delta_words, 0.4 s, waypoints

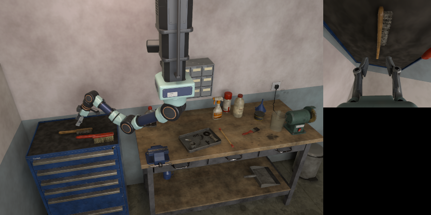R -596 994 1450, -56 83 3, 23 20 -95, 46. Base. Camera 1146, -1 53 85, 100 2 0

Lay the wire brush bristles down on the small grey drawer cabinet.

R left 56 down 77 near 3 tipnear 5 cw 2 tipleft 2 B500500500
